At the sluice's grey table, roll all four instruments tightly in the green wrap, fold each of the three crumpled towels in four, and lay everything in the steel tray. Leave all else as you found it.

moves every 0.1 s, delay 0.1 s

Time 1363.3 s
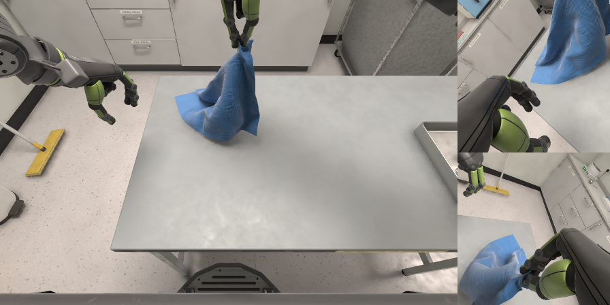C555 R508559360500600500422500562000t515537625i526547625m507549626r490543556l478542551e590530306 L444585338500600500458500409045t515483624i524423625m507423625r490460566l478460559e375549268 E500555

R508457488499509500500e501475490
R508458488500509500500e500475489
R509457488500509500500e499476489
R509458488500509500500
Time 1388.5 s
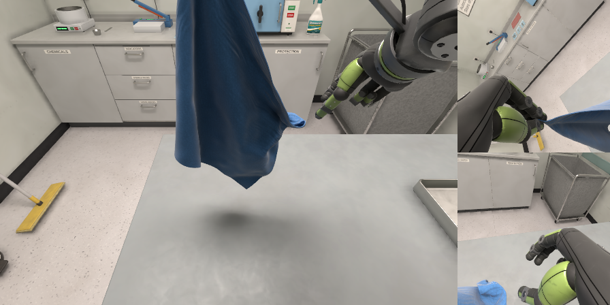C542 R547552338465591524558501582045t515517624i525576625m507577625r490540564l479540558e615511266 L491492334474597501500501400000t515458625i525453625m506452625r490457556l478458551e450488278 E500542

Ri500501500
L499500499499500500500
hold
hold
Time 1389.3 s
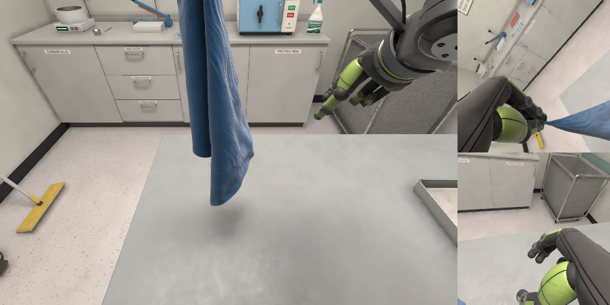C542 R547552338465591524558501582049t515515624i524579625m506579625r490540566l478539559e615511266 L491492334474596500500500400000t515458625i525453625m506452625r490457556l478458551e450488278 E500542

R499502499501498502500
R499505498502497504500
R500508498503495507500
R500511498503493510500
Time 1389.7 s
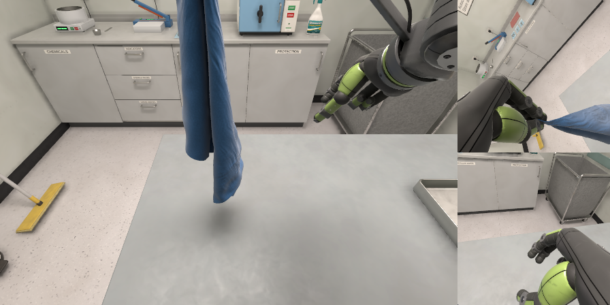C542 R547554338460588524554502584049t515515624i524579625m506579625r490540566l478539559e617513265 L491492334474597500500500400000t515458625i525453625m506452625r490457556l478458551e450488278 E500542

R500514498504491511500
R500516498504491512500
R500516498504491513500
R500516498505490513500
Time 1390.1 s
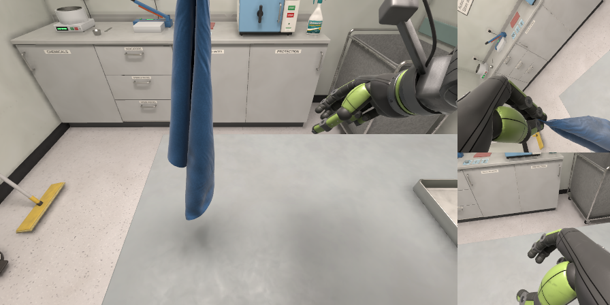C542 R546560337442578522543506590049t515515624i524579625m506579625r490540566l478539559e626525261 L491492334474596500500500400000t515458625i525453625m506452625r490457556l478458551e450488278 E500542

R500516498505490513500
R500516498504491513500
R500516499504491513500
R500517499504491513500
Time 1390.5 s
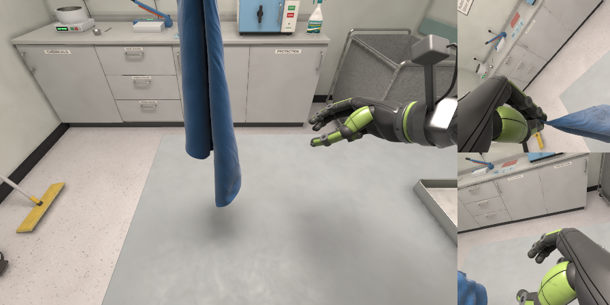C542 R545567337425564517527507596049t515515624i524579625m506579625r490540566l478539559e632539255 L491492334474596500500500400000t515458625i525453625m506452625r490457556l478458551e450488278 E500542

R499517498505490513500
R499516498505491513500
R499515498504492512500
R499513499503492511500
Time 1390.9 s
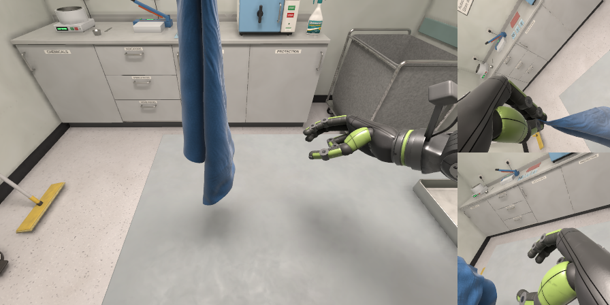C542 R545574336412546509512505599049t515515624i524579625m506579625r490540566l478539559e634547250 L491492334474596500500500400000t515458625i525453625m506452625r490457556l478458551e450488278 E500542

R499511500503494509500
R499510500503495507500
R499508499503495505500
R499505499502497504500
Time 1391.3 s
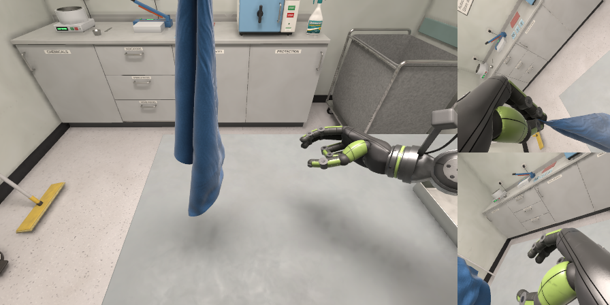C542 R545579336406534502503502600049t515515624i524579625m506579625r490540566l478539559e635552251 L491492334474597500500500400000t515458625i525453625m506452625r490457556l478458551e450488278 E500542

R499501498501498503500
R499499498501499501500
hold
hold
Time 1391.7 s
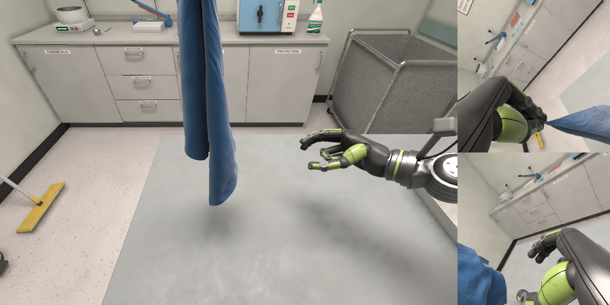C542 R545580336405531500500500600049t515515624i524579625m506579625r490540566l478539559e635555251 L491492334474596500500500400000t515458625i525453625m506452625r490457556l478458551e450488278 E500542

R498499499
hold
hold
hold
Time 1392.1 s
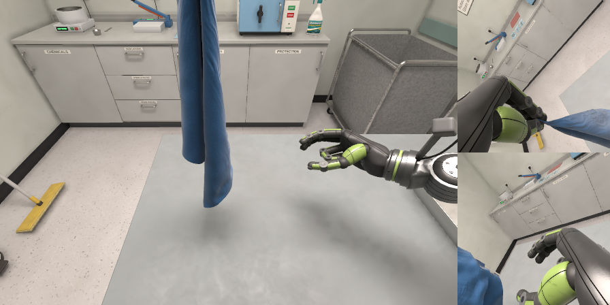C542 R544580336405531500500500600049t515515624i524579625m506579625r490540566l478539559e635555251 L491492334474596500500500400000t515458625i525453625m506452625r490457556l478458551e450488278 E500542

hold
hold
hold
hold
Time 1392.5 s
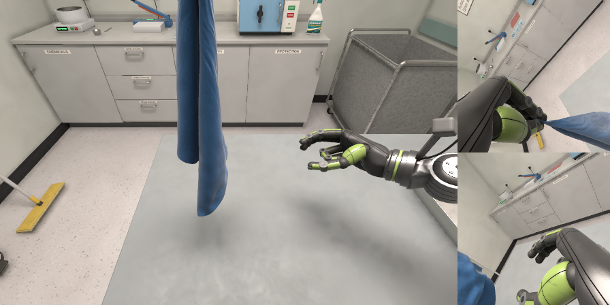C542 R544580336405531500500500600049t515515624i524579625m506579625r490540566l478539559e635555251 L491492334474596500500500400000t515458625i525453625m506452625r490457556l478458551e450488278 E500542

hold
hold
hold
hold
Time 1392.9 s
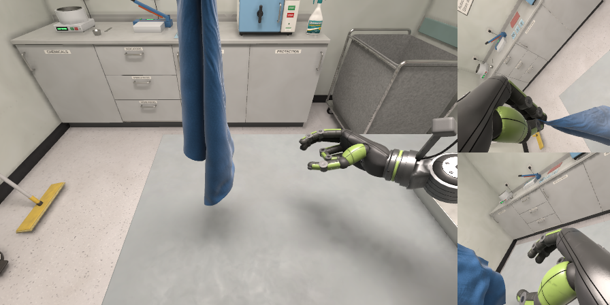C542 R544580336405531500500500600049t515515624i524579625m506579625r490540566l478539559e635555251 L491492334474596500500500400000t515458625i525453625m506452625r490457556l478458551e450488278 E500542

hold
hold
hold
hold
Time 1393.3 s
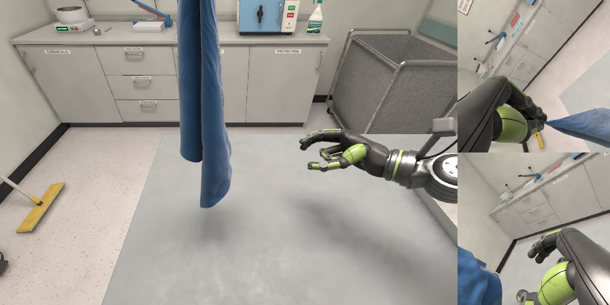C542 R544580336405531500500500600049t515515624i524579625m506579625r490540566l478539559e635555251 L491492334474596500500500400000t515458625i525453625m506452625r490457556l478458551e450488278 E500542

hold
hold
hold
hold
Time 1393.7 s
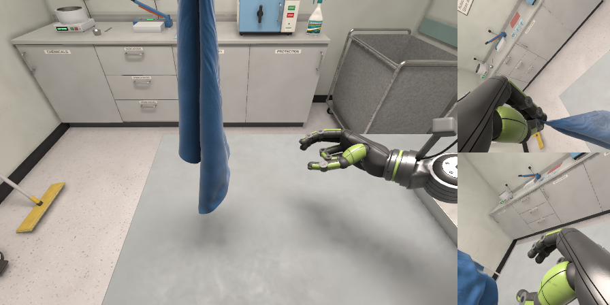C542 R544580336405531500500500600049t515515624i524579625m506579625r490540566l478539559e635555251 L491492334474596500500500400000t515458625i525453625m506452625r490457556l478458551e450488278 E500542

hold
hold
hold
hold
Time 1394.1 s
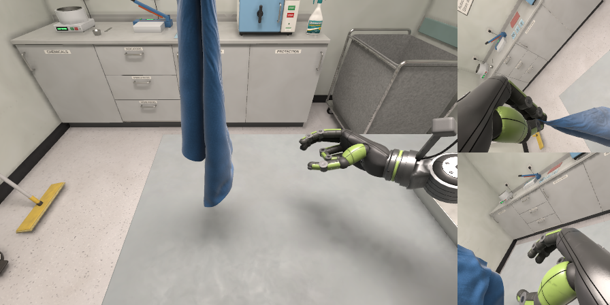C542 R544580336405531500500500600049t515515624i524579625m506579625r490540566l478539559e635555251 L491492334474596500500500400000t515458625i525453625m506452625r490457556l478458551e450488278 E500542

hold
hold
hold
hold
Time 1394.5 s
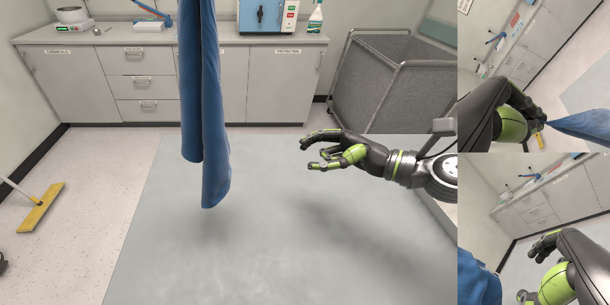C542 R544580336405531500500500600049t515515624i524579625m506579625r490540566l478539559e635555251 L491492334474596500500500400000t515458625i525453625m506452625r490457556l478458551e450488278 E500542

hold
hold
hold
hold
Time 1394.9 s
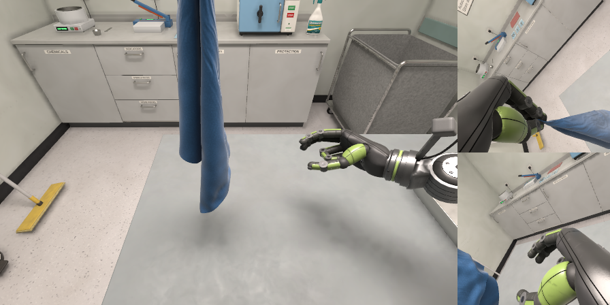C542 R544580336405531500500500600049t515515624i524579625m506579625r490540566l478539559e635555251 L491492334474596500500500400000t515458625i525453625m506452625r490457556l478458551e450488278 E500542

hold
hold
hold
hold
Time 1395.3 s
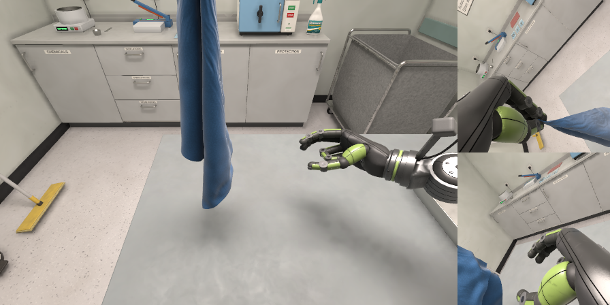C542 R544580336405531500500500600049t515515624i524579625m506579625r490540566l478539559e635555251 L491492334474596500500500400000t515458625i525453625m506452625r490457556l478458551e450488278 E500542

hold
hold
hold
hold
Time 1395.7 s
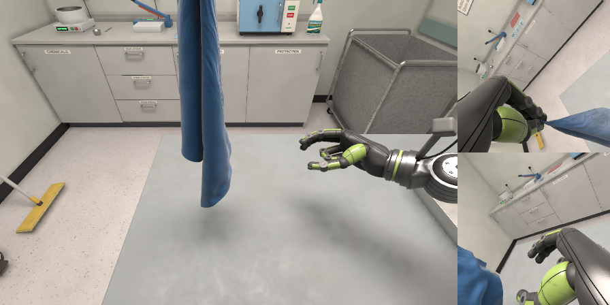C542 R544580336405531500500500600049t515515624i524579625m506579625r490540566l478539559e635555251 L491492334474596500500500400000t515458625i525453625m506452625r490457556l478458551e450488278 E500542

hold
hold
hold
hold
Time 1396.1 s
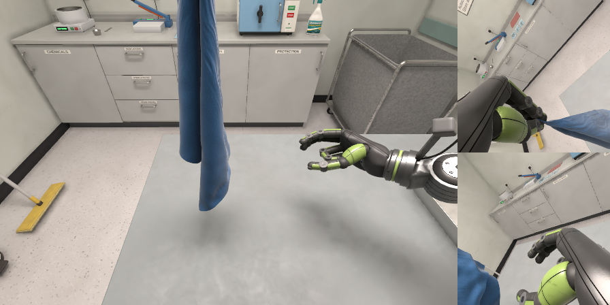C542 R544580336405531500500500600049t515515624i524579625m506579625r490540566l478539559e635555251 L491492334474596500500500400000t515458625i525453625m506452625r490457556l478458551e450488278 E500542

hold
hold
hold
hold
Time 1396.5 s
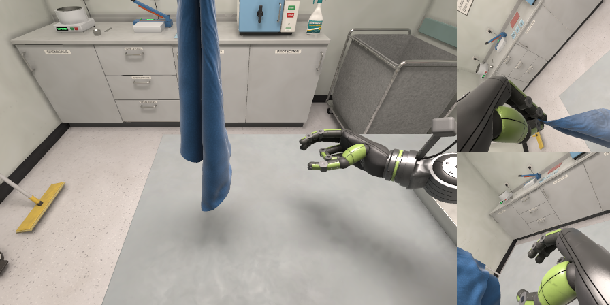C542 R544580336405531500500500600049t515515624i524579625m506579625r490540566l478539559e635555251 L491492334474596500500500400000t515458625i525453625m506452625r490457556l478458551e450488278 E500542

hold
hold
hold
hold
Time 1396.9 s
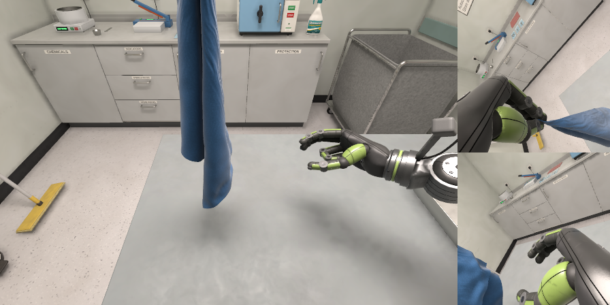C542 R544580336405531500500500600049t515515624i524579625m506579625r490540566l478539559e635555251 L491492334474596500500500400000t515458625i525453625m506452625r490457556l478458551e450488278 E500542

hold
L499499498500502500500
L499499497500504500500
L498499497500506499500
L498499496500509499500
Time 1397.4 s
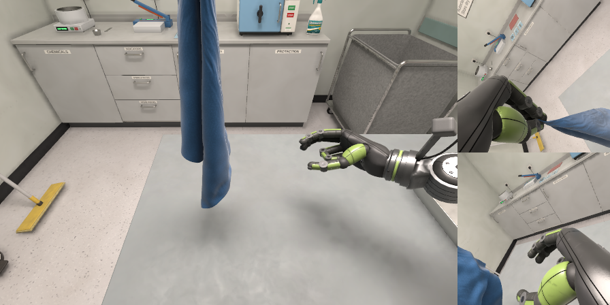C542 R544580336405531500500500600049t515515624i524579625m506579625r490540566l478539559e634555251 L491492334474596500497500400000t515458625i525453625m506452625r490457556l478458551e449488278 E500542

L498499496500512499500
L498500495499513499500
L498500495499514499500
L499499495500514500500
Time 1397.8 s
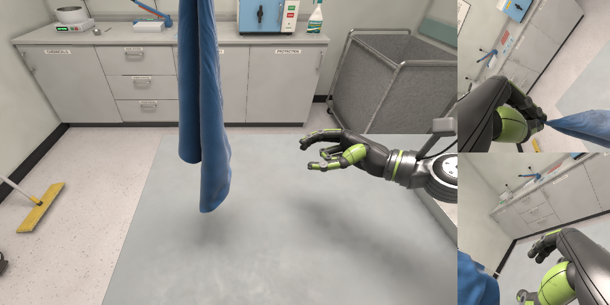C542 R544580336405531500500500600049t515515624i524579625m506579625r490540566l478539559e635555251 L491492333475597504481499402000t515458625i525453625m506452625r490457556l478458551e443489279 E500542

L499499494500514500500
L498500494499514499500e488502501
L498500495499514499500
L498499495499514499500
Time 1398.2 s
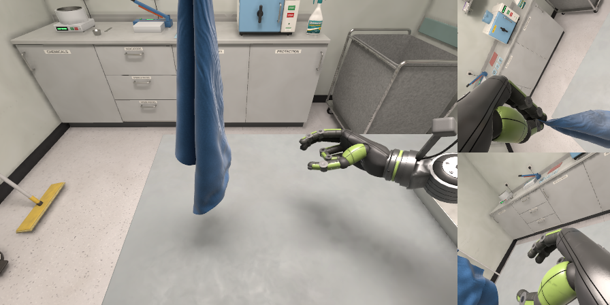C542 R545580336405531500500500600049t515515624i524579625m506579625r490540566l478539559e635555251 L491493331477597509460499408000t515458625i525453625m506452625r490457556l478458551e437490280 E500542

L498500495499515499500
L498500495499515499500
L498500495500514499500
L498499495500514499500
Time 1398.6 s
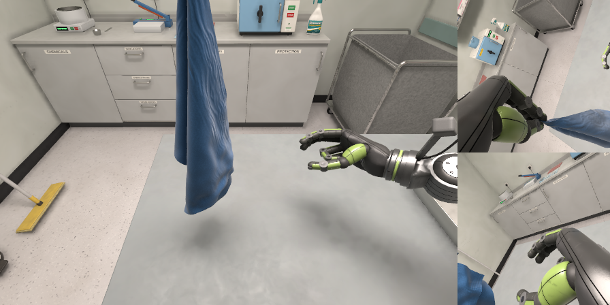C542 R545580336405531500500500600049t515515624i524579625m506579625r490540566l478539559e635555251 L491493330480597512441498419000t515458625i525453625m506452625r490457556l478458551e433493282 E500542

L498499495499514500500
L498500495499514500500
L499500495499514499500
L498499495499514499500
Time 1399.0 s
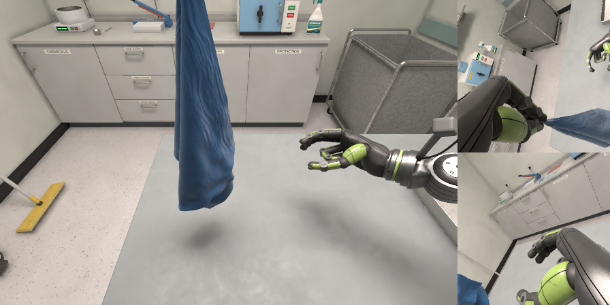C542 R545580336405531500500500600049t515515624i524579625m506579625r490540566l478539559e635555251 L491493329483597515425498434000t514458625i525453625m506452625r490457556l478458551e430495284 E500542

L498499495499514499500e495504503
L498500495500514499500
L498500495500514499500
L498500495499515500500
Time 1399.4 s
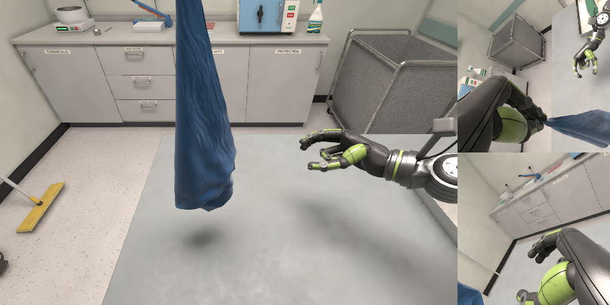C542 R545580336405531500500500600049t515515624i524579625m506579625r490540566l478539559e635556251 L491493327488598517413498451000t514458625i525453625m506452625r490457556l478458551e427498286 E500542

L498500495499515500500
L499500495499514499500
L498499495499514499500
L498499495499514500500
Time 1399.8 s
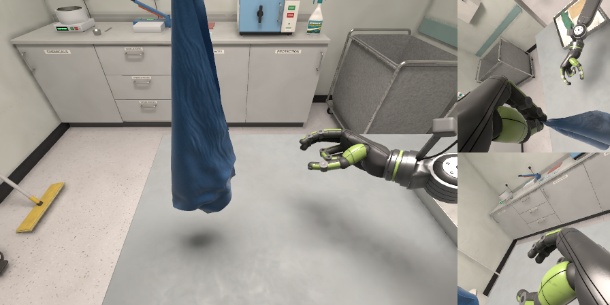C542 R545580336405531500500500600049t515515624i524579625m506579625r490540566l478539559e635556251 L491494325493598518404498471000t514458625i525453625m506452626r490457556l478458551e427500289 E500542

L498500495500514500500
L498500495500514499500
L498500496499514499500
L498499496499514500500
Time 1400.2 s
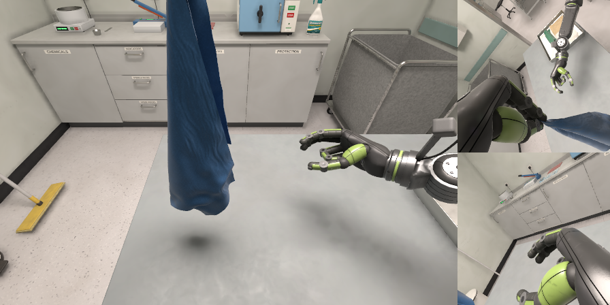C542 R545580336405531500500500600049t515515624i524579625m506579625r490540566l478539559e635556251 L491494324497598519400499492000t514458625i525453625m506452626r490457556l478458551e428503291 E500542

L498500495499514500500e505501502
L498500495499514499500
L498499496499513499500
L498499497500511500500
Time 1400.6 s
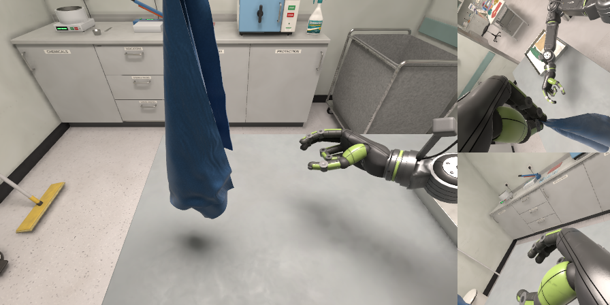C542 R545580336405531500500500600049t515515624i524579625m506579625r490540566l478539559e635555251 L491494322502598518401499514000t514458625i525453625m506452626r490457556l478458551e430504293 E500542

L498500497500507500500
L499500497500504500500
L499499498500502500500
hold
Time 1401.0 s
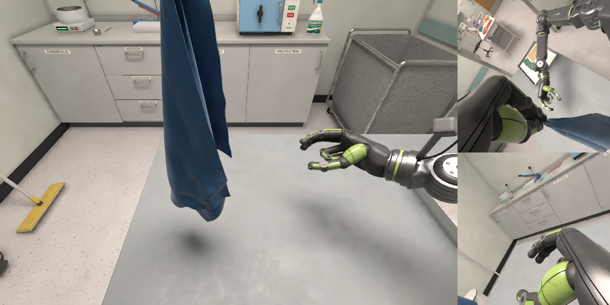C542 R545580336405531500500500600049t515515624i524579625m506579625r490540566l478539559e635555251 L491494322504598517403500525000t514458625i525453624m506452626r490457556l478458551e432504294 E500542

hold
hold
hold
hold
